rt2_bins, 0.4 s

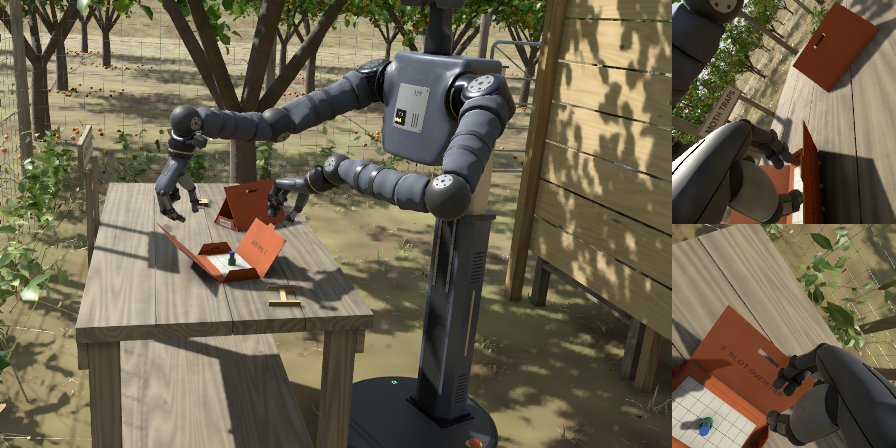R 668 -139 141, -46 0 -89, 89 1 -46, 24, tips 15 27 125, 24 66 126, 6 66 125, -10 40 66, -21 39 60. L 452 -64 129, 35 -22 -91, -18 94 -30, 32, tips 15 -23 124, 23 -70 125, 6 -70 125, -10 -41 66, -22 -39 59. Base. Camera 1237 1400 616, -52 -80 -29, -85 53 7

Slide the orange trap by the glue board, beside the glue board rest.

0 128 128 128 126 129 128 190 128 128 128 128 128 128 128 128 128 128 128 128 128 128 128 184 120 106 156 166 161 171 128 128 128 128 128 128 128 128 128 128 128 128 128 128 128 128 128 128
